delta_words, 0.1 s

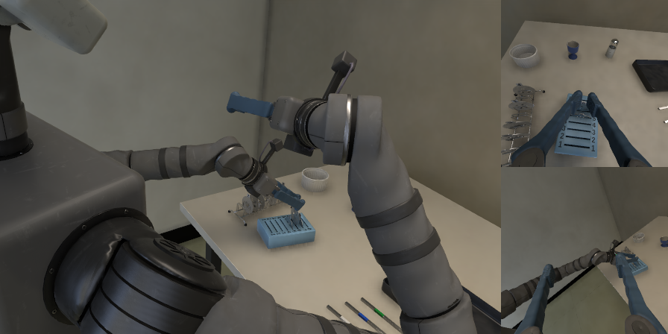R 53 268 708, -31 29 90, 92 34 21, 124. L 164 622 1013, 75 61 26, 33 0 -94, 10. Camera 732, 3 46 89, 100 -7 0

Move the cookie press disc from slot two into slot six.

L down 5 close 10
